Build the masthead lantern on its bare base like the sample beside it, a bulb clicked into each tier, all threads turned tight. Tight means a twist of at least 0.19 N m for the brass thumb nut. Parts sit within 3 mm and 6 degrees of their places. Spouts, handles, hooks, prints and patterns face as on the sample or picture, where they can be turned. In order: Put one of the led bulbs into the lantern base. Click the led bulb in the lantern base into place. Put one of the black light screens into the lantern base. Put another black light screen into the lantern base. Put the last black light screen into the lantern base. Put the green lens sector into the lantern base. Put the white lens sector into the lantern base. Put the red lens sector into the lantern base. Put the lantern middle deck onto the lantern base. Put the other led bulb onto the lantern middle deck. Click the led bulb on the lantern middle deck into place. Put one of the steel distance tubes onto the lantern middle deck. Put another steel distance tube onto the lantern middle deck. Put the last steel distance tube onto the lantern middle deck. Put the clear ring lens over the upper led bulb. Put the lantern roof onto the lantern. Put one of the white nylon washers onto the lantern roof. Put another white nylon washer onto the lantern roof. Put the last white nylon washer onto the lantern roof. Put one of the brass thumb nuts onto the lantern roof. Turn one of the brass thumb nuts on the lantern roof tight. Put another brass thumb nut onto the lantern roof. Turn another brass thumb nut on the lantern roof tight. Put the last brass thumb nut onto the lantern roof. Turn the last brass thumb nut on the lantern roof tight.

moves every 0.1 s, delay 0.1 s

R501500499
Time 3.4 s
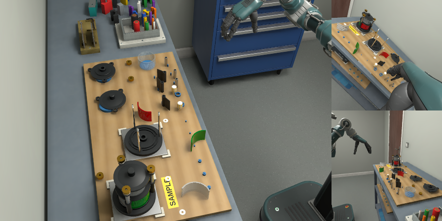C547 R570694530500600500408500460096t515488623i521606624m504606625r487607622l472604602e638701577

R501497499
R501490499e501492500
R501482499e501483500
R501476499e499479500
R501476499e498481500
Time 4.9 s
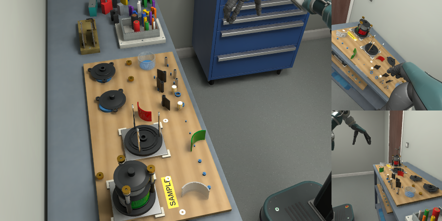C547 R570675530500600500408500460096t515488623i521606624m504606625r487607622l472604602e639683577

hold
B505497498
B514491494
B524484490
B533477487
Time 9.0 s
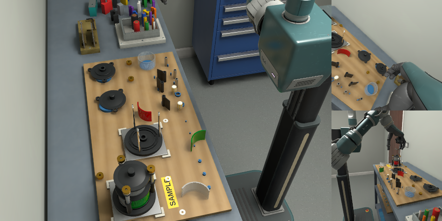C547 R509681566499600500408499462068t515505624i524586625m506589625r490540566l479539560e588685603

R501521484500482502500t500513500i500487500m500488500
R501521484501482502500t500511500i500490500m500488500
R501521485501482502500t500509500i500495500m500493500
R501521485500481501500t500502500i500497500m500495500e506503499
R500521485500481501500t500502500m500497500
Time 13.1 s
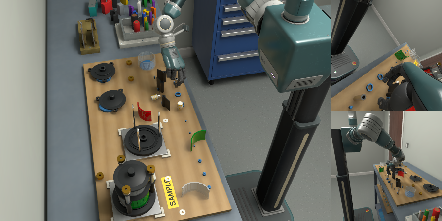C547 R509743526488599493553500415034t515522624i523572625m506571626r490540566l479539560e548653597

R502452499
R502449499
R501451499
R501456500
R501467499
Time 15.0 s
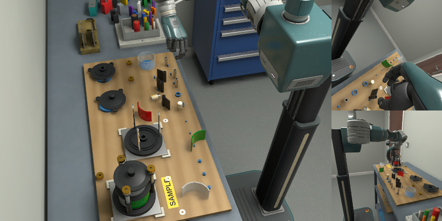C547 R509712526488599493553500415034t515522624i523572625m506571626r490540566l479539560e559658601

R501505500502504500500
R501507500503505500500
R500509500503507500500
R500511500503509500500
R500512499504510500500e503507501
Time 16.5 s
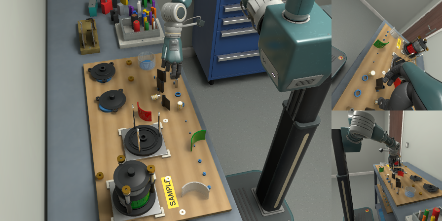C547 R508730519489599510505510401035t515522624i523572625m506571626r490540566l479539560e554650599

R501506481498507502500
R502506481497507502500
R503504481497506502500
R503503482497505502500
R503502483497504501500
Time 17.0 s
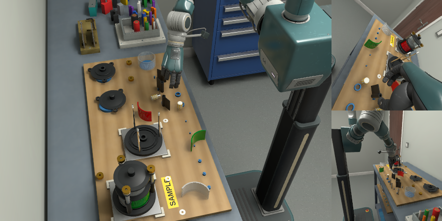C547 R508734509486599507492505401035t515522624i523572625m506571626r490540566l479539560e543640591

R504501485497503501500
R504500488498503501500
R504501490498502501500
R503500491498501501500
R503500494
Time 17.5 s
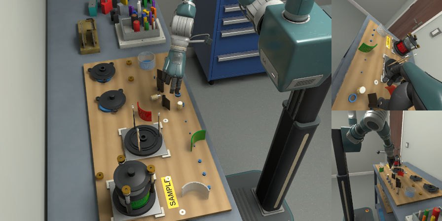C547 R509734503485599503487501401035t515522624i523572625m506571626r490540566l479539560e540641589

R502500496500501500500
hold
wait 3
R502500499
hold
R503501499
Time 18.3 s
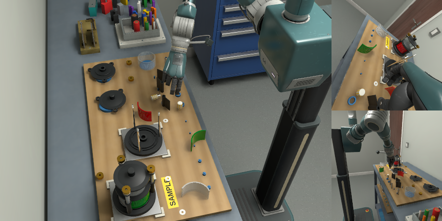C547 R509734502485599503487501401035t515522624i523572625m506571626r490540566l479539560e539641589

hold
hold
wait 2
R500499501
R498499505501501501500
R496499509501503502500e514509512
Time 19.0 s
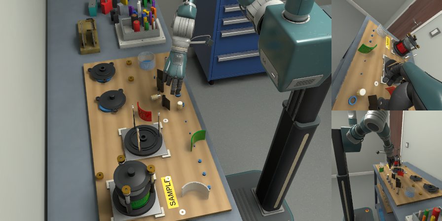C547 R509734503485599503487501401035t515522624i523572625m506571626r490540566l479539560e540641590

R495499514502504503500e520516516
R495499518503505503500e524518518
R495499520504506503500e526523517
R495500519503506502500e528530517
R497501518503506501500
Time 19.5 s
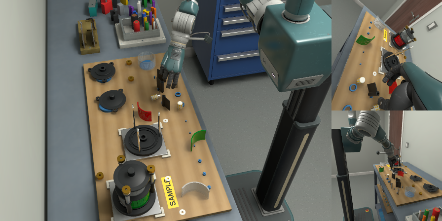C547 R505734512481598509478505403035t515522624i523572625m506571626r490540566l479539560e553653599

R499503516502505501500
R502504510501504500500e529551508
R504505504e524552503
R505505497500501499500e519555497
R506506491499499498500e515558491
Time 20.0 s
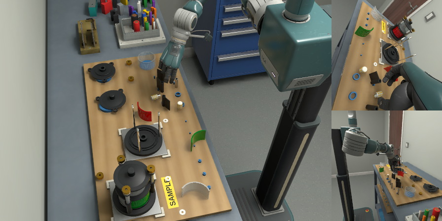C547 R506736519482598512471506405035t515522624i523572625m506571626r490540566l479539560e566678602

R506505485498497498500e509555486
R506503481498495498500e504550483
R506501479498494499500e500545480
R505500478498494499500e497539479
R505499479498494499500e496532480
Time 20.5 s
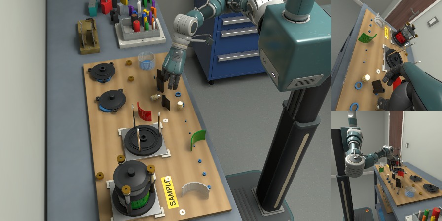C547 R509738510485599507478503402035t515522624i523572625m506571626r490540566l479539560e567705592

R504498482498494500500e496525483
R504497486498495500500e497518487
R503498490499497500500e497512491
R502499495e499505495
hold
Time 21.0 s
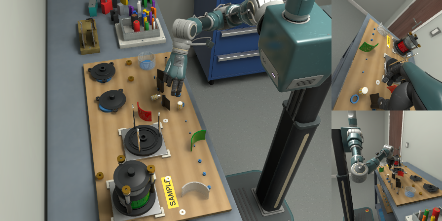C547 R510737502485599503487501401035t515522624i523572625m506571626r490540566l479539560e565714586

R501499499
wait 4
R501499499
R501498499
hold
hold
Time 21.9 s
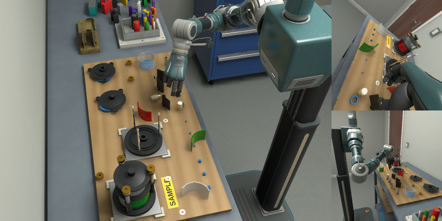C547 R510737502485599503486501401035t515522624i523572625m506571626r490540566l479539560e565714586

R501500499
hold
R502501499500501500500
R504503499500503500500
R507508500500507500500
R509513500500509500500
R510520500500510500500
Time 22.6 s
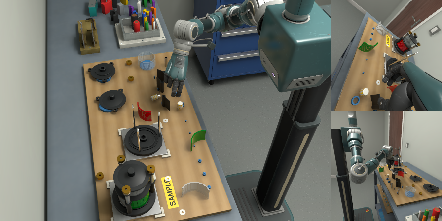C547 R512740503486599504480501402035t515522624i523572625m506571626r490540566l479539560e570715586

R508525500500509500500
R505522499500505500500
R503515499500502500500
R501508499
R501503499
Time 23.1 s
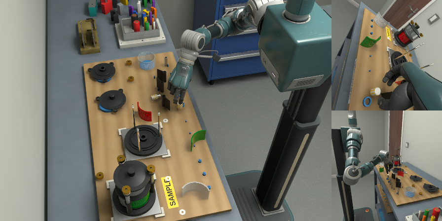C547 R515750503487599505470501405035t515522624i523572625m506571626r490540566l479539560e577718585

hold
hold
R501503499
R501507499
R501511499
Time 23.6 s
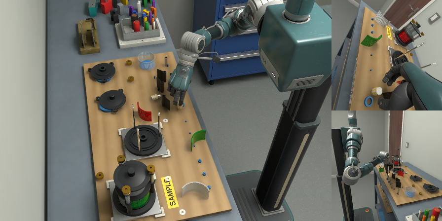C547 R515752503487599505470501405035t515522624i523572625m506571626r490540566l479539560e578718585

R500512499500500501500
R500511499
R501509499
R501505499
hold
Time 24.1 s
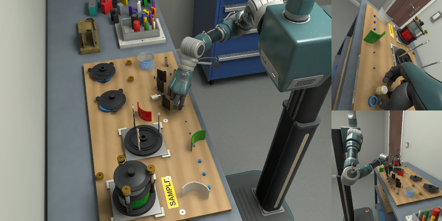C547 R515757503486599505470501405035t515522624i523572625m506571626r490540566l479539560e580719584

hold
Rt500503500i500498500m500497500
Rt500506500i500496500m500495500
Rm500495500
Rt500505500i500496500m500494500
Rt500504500i500496500m500495500
Rt500504500i500496500m500494500
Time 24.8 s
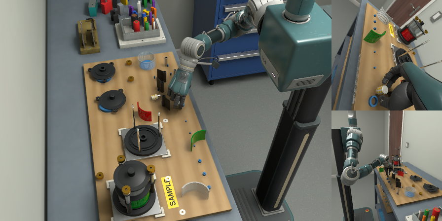C547 R515757503486599505470501405023t515528624i523567625m506565626r490540566l479539560e580719584

Rt500504500i500496500m500494500
Rt500504500i500496500m500494500
Rt500504500i500496500m500494499
Rt500499500i500498500m500500499
Rt501506498m500497498l500500499
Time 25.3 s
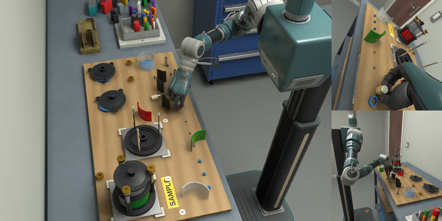C547 R515757503486599505470501405014t515531625i523562625m506558626r490540566l479539560e580719584

R501500499t501512496i500497498m500495497r500500497l500500497
R501499499t502517495i499495498m500493497
R501493499t501514496i499494498m500493497r500500497l501500497e499500500
R500484497r500500497l501501498e494500500
R493475489i499493498l501501498e480504494
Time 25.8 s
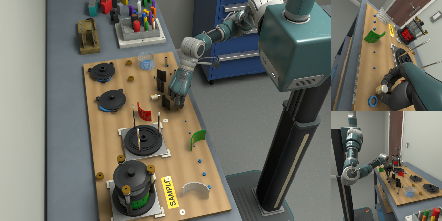C547 R514755503486599505470501405012t515534624i524563625m506558625r490540563l479540556e579720584

R486468480r500500497l500500498e465508486
R480465473r500500497l500500498e454512477
R476465468e448512469
R474466466r500501497l500501498e445509464
R474466465e446504461
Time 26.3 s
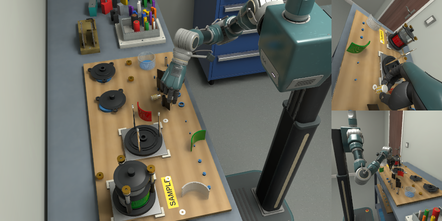C547 R505738491486599505470501405012t515534624i524562625m506558625r490540559l479540553e554725570

R473468464e449499459
R472472463r500501499l500501498e454495458
R470480461e460494458
R470490460e469494460
R473510464r499501499
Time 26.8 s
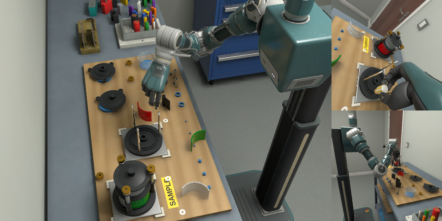C547 R489725471486599505470501405012t515534624i524562625m506558625r490542557l478542551e531723547

R478529471
R487541482
R494543490
R498535496
R500523498
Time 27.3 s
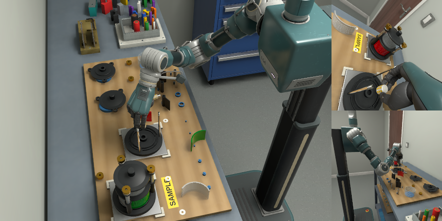C547 R480741460486599506470501405012t515534624i524562625m506558625r490542556l478542551e534728541

R501511499
hold
hold
hold
R501501500499500499500
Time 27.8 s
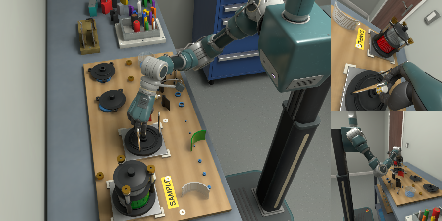C547 R480746460486599505470501405012t515534624i524562625m506558625r490542556l478542551e535729542

R500503501498500498500
R500504502497500498500
R500505501498500498500
R501505500
R501505499
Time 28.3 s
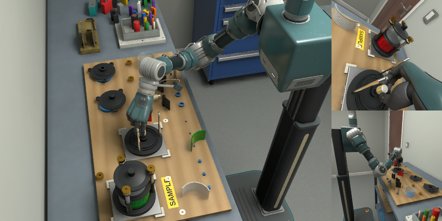C547 R479748460489599502470499405012t515534624i524562625m506558625r490542556l478542551e536729543

R501506499
R501506500
R502505500
R501503499
R501501499
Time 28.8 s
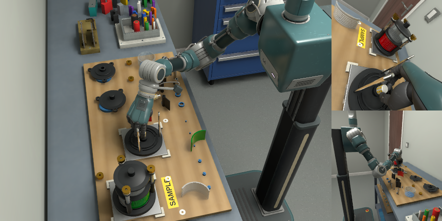C547 R480751460489599502470499405012t515534624i524562625m506558625r490542556l478542551e538730543

R501501499
hold
Rt501512496m500494498r500501500
Rt500506498i499497499m500497499
Rt500499500i500501500m499500500r500499500
Rm500501500r500499500
Rt500499500i500502500m500502500
Rt500498500i500502500m500503500
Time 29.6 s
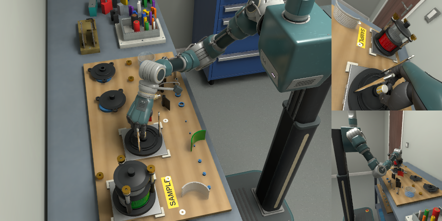C547 R479751460489599502470499405015t515532624i524564625m506560625r490542556l478542550e538730543

Rt500497500i500504500m500504500
Rt500493500i500507500m500509500r500498502l500499501
Ri500505500r500499506l501498505
Ri500501500l500498504
Ri500499500r500500504l501499506
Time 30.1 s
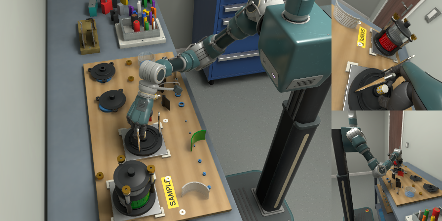C547 R480751460489599502470499405030t515525624i524570625m506569625r490541561l478540554e538730543

R501496499r500500502
R501491499r500500502l501499504
R501488499r500500502l500500502
R501487499r500500502
R501490499r500500502l500500501
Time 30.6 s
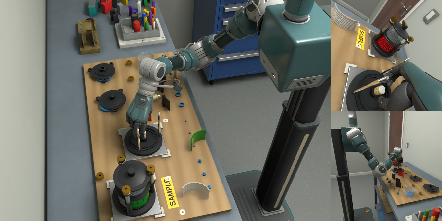C547 R479747460489599502470499405030t515524624i524569625m506569625r490540564l478539559e536729543

Rr500500502
hold
hold
Rt500503500i500498500m500496500
Rt500504500i500496500m500495500
Rt500504500i500496500m500495500
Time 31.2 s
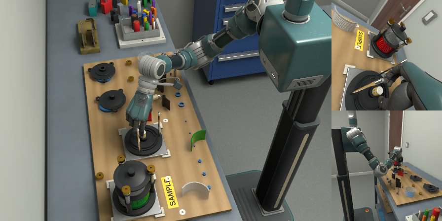C547 R479746460489599502470499405026t515526624i524567625m506566625r490540566l478539560e535728542

Rt500504500i500496500m500495500
Rt500504500i500496500m500495500
Ri500496500m500495500
Rt500503500i500496500m500495500
Rt500504500i500496500m500495500
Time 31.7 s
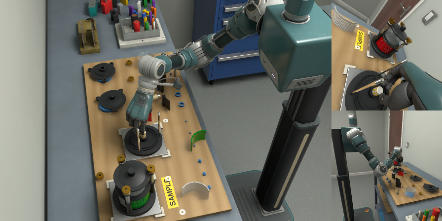C547 R479746460489599502470499405014t515532624i524561625m506559626r490540566l478539560e535728542

Ri500496500m500495500
Rt500504500i500495500m500494500
Rt500504500i500495500m500494500
Rt500504500i500495500
Rt500504500i500495500
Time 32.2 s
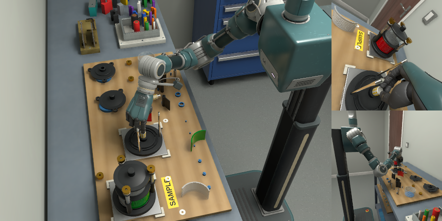C547 R479746460489599502470499405000t515537624i524554625m506551626r490540566l478539560e535728542

Rt500504500i500496500
R502500499t500504500
R502504499t500501499m500499499
R501507499t500506498i499496499m500497498r500500499l501500499
R501509499t501512496i498493498m499494497r500500497l501500497
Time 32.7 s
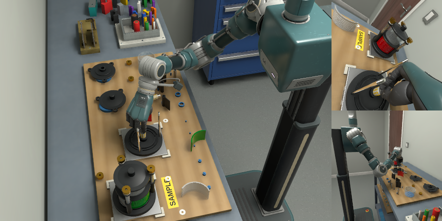C547 R480747460489599502470498405000t515540624i524550625m506550625r490540566l479539560e536729542

R501510500t501511497i498495498m499495498
R501511500t501507498i499497499r500500497
Rt501508498m500496499r500500497l500500498
Rt502509497i500499499m500496498
Rt502511496i499498499m500495498r500501498l500501498
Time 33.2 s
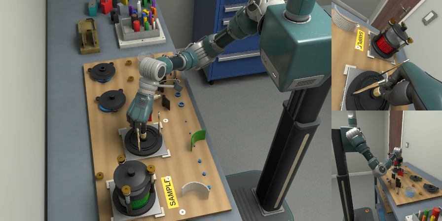C547 R480747459489599501470497405000t514540625i523547625m506548625r490540562l479539556e536729542

Rt502512496r500501498
R501513501t502513495i499498499m500495498r500501498l500501498
R501515501t502515494i499497498m499495497r500501498
Rt503516494m499494497r500501498l500501498
Rt503518494m499494497r500501498
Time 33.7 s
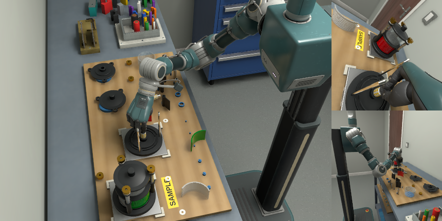C547 R480747459488599501470497405000t514539624i522545624m505546624r490542559l478541553e536729542

R500515501t503519493i499496498m500494497l500501498
Rr500501498
R500516501i499497498
R501518500t503519493
R501520500
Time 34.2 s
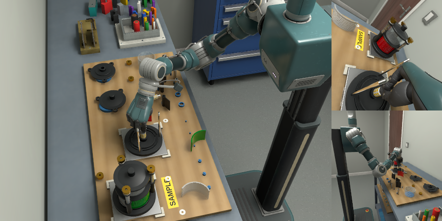C547 R480748459488599501470497405000t514539625i522544623m507546624r490543556l478542551e536729542

hold
hold
R500514500t503519493i500498499
R500505501t503512496i501506502m499501499r500499502l500500501
R501489501t502500498i502513502m500510500r500499504l500499503
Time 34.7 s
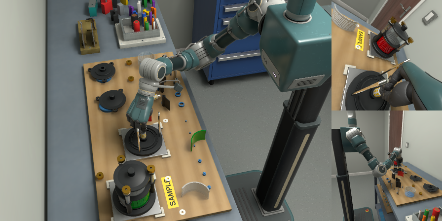C547 R479748459489599502470498405000t514539625i522545624m507547624r490543557l478542551e536729542

R501472501t501492500i502513501m501516501r500498506l500498505e491494497
R503458506500501500500t500490501i502515501m500514501
R506457515500502499500i500510500
R507465530499503498500r500500502l501500502
R507475542499503497500r500500502
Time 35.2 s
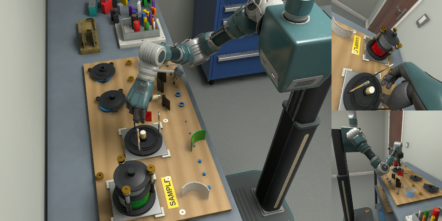C547 R480730466491600502467498406017t515531625i524563625m506563625r490541563l478540556e531724545

R508486549499504496500
R509494550499504496500r500500502l500500502
R510502549499504496500
R509507549499504496500r500500502e530498536
R509511549499504496500e533498534
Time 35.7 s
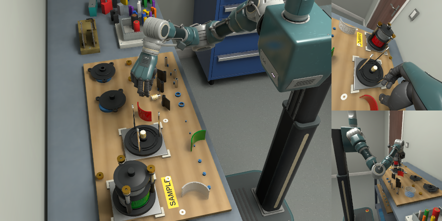C547 R485727493498600499460498408018t515530625i523563625m506563625r490541565l478540559e543722565

R509514549499504496500e535495532
R508515548500504496500e536494531
R508516548500504497500e535493526
R508517547499504497500
R508518547499504496500
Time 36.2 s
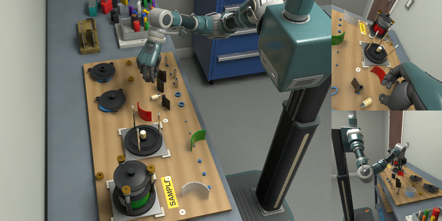C547 R489735520504600497453499412018t515530625i523563625m506563625r490541566l478540559e561719580

R508519547499504496500
R508518546499504497500
R508517543499504497500
R507515538500504497500
R506512528
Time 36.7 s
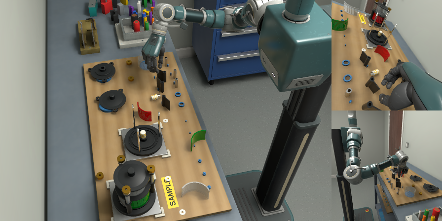C547 R493745544510599493446500416018t515530625i523563625m506563625r490541566l478540559e576717586

R504507518500501499500
R502503508
hold
hold
hold
R501503498
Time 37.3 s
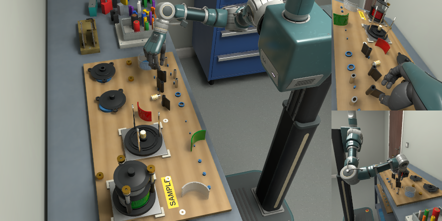C547 R494747549511599493446500416018t515530625i523563625m506563625r490541566l478540559e578716586

R501508498
R501511499
R502512499501500499500
R502511499
R501509499500500500500
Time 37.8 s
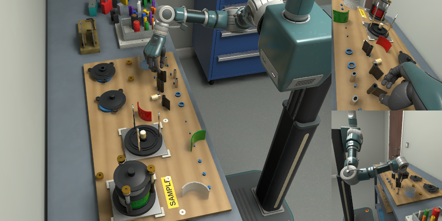C547 R494752549512599494446501416018t515530625i523563625m506563625r490541566l478540559e578718585

hold
R501501499
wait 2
Rt500507500i500496500m500495500
hold
Ri500495500m500495500
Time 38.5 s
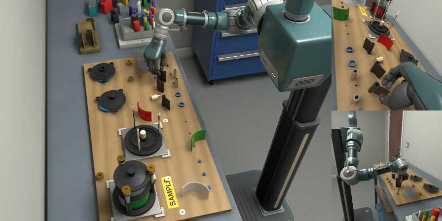C547 R494754549512599494446501416013t515533625i523561625m506561625r490541566l478540559e578718585

Rt500506500i500495500m500495500
Rt500506500i500495500m500495500
Rt500506500i500495500m500495500
R501496499t500502499i500495500m500495500
R501489499t501506498i500498499m500498499
